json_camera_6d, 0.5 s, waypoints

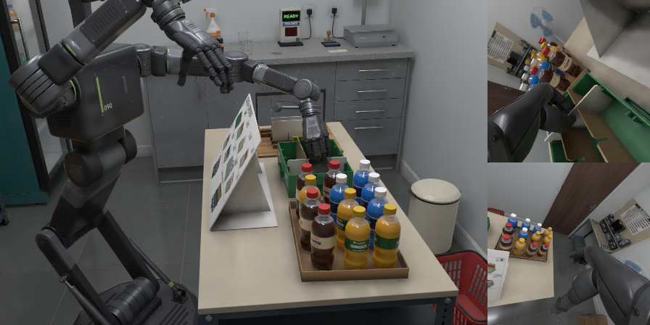R -84 -170 1004, 4 90 43, 90 15 -41, 96, tips 15 -12 123, 21 106 124, 4 106 125, -13 107 122, -28 104 102. L 225 -8 1482, 23 90 36, 8 -38 92, 0, tips 15 -38 124, 21 -53 126, 5 -52 125, -13 -49 122, -27 -49 110. Base. Camera 731, -4 -90 -43
{"right": {"position": [-0.084, -0.170, 1.004], "rotation": [0.433, -0.404, 0.806, 0.901, 0.154, -0.406], "gripper": 0.096, "thumb": [0.015, -0.012, 0.123], "index": [0.021, 0.106, 0.124], "middle": [0.004, 0.106, 0.125], "ring": [-0.013, 0.107, 0.122], "little": [-0.028, 0.104, 0.102]}, "left": {"position": [0.225, -0.008, 1.482], "rotation": [-0.969, 0.183, 0.165, 0.085, -0.385, 0.919], "gripper": 0.000, "thumb": [0.015, -0.038, 0.124], "index": [0.021, -0.053, 0.126], "middle": [0.005, -0.052, 0.125], "ring": [-0.013, -0.049, 0.122], "little": [-0.027, -0.049, 0.110]}, "base": [0.000, 0.000, 0.000]}

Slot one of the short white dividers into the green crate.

{"right": {"position": [-0.084, -0.170, 1.004], "rotation": [0.433, -0.401, 0.807, 0.901, 0.156, -0.405], "gripper": 0.096, "thumb": [0.015, -0.012, 0.123], "index": [0.021, 0.106, 0.124], "middle": [0.004, 0.106, 0.125], "ring": [-0.013, 0.107, 0.122], "little": [-0.028, 0.104, 0.102]}, "left": {"position": [0.222, -0.053, 1.473], "rotation": [-0.968, 0.190, 0.164, 0.080, -0.384, 0.920], "gripper": 0.012, "thumb": [0.015, -0.032, 0.125], "index": [0.021, -0.062, 0.126], "middle": [0.005, -0.060, 0.125], "ring": [-0.013, -0.058, 0.122], "little": [-0.027, -0.056, 0.110]}, "base": [0.000, 0.000, 0.000]}
